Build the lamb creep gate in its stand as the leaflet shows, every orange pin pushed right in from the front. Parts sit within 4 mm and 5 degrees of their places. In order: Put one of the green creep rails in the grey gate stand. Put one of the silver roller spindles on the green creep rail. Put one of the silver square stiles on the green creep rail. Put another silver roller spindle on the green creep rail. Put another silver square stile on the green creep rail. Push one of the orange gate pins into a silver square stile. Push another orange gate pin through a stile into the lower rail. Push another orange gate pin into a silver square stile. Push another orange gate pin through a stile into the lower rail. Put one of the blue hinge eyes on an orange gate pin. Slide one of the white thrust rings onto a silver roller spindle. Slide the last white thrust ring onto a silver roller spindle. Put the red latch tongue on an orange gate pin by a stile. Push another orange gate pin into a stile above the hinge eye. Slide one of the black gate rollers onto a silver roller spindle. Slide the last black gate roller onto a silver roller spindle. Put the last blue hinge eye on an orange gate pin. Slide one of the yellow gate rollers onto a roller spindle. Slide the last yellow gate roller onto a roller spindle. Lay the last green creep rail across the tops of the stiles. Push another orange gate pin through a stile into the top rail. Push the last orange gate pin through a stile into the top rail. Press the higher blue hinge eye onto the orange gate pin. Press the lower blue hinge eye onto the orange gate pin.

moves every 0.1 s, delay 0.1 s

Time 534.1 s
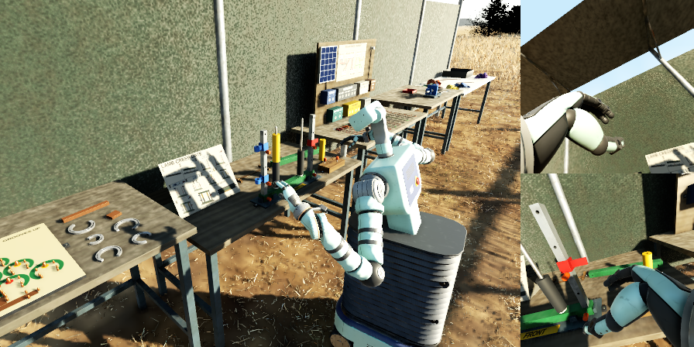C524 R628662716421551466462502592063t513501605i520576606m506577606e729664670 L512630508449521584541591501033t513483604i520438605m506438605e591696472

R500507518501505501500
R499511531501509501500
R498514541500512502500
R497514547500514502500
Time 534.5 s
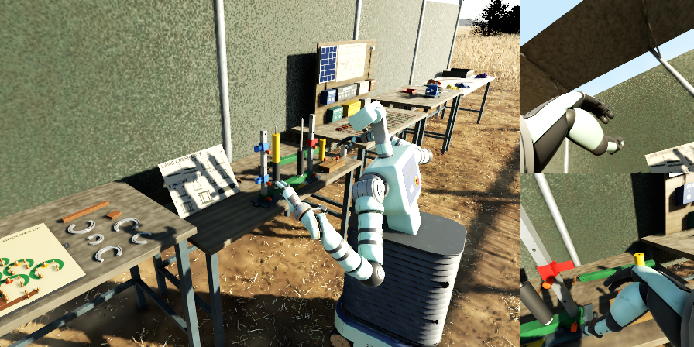C524 R627667730417550476473501596063t513501605i520576606m506577606e726666673 L512630508449521584541591501033t513483604i520438605m506438605e591696472

R496513548501516502500
R496512548501516502500
R495511548501516502500
R495511549501517502500
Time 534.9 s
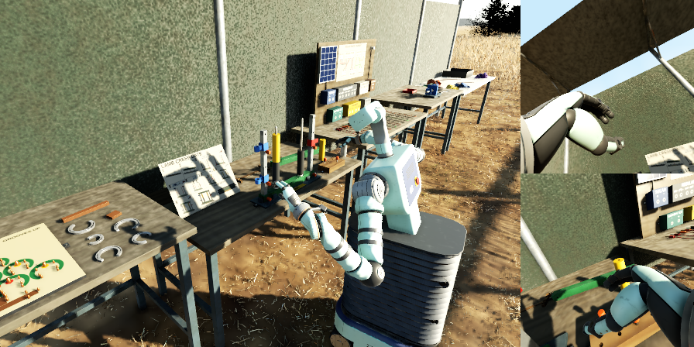C524 R625673752412547496496500600063t513501605i520576606m506577606e718666681 L512630508449521584541591501033t513483604i520438605m506438605e591696472

R495511549501517502500
R495511548501517502500
R495511548501518502500
R495513548500518502500
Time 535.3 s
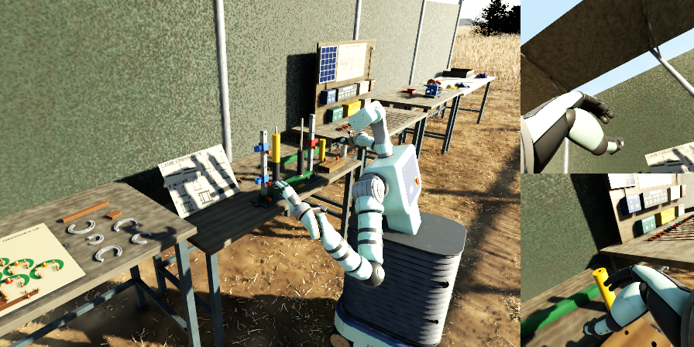C524 R623679775412544519521499598063t513501605i520576606m506577606e704673688 L512630509449522584541591501033t513483604i520438605m506438605e591696472

R495514548500518502500
R495512539501515501500
R497509528501512501500
R499504515500507501500
